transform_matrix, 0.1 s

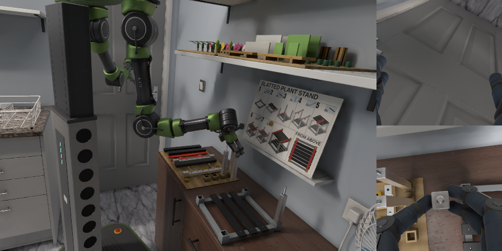R 459 -485 1008, 49 -19 -85, -35 -94 1, 15, tips 0 -15 145, 12 17 146, -12 17 146. L 532 685 1111, 33 34 -88, -94 6 -33, 126, tips 0 75 145, 12 -74 147, -12 -74 147. Base. Camera -440 -1066 1471, 66 68 -32, 73 -67 8
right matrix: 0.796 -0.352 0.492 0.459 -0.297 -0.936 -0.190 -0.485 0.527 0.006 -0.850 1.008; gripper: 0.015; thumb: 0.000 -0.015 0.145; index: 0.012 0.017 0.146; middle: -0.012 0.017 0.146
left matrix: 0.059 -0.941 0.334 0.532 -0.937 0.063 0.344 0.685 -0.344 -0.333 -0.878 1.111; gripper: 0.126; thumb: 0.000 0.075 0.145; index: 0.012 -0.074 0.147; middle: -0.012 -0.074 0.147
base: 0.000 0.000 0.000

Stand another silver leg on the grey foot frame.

right matrix: 0.791 -0.374 0.484 0.462 -0.311 -0.927 -0.210 -0.545 0.528 0.015 -0.849 1.009; gripper: 0.001; thumb: 0.000 -0.002 0.139; index: 0.012 0.007 0.142; middle: -0.012 0.005 0.142
left matrix: 0.060 -0.941 0.334 0.532 -0.937 0.063 0.344 0.686 -0.345 -0.334 -0.877 1.110
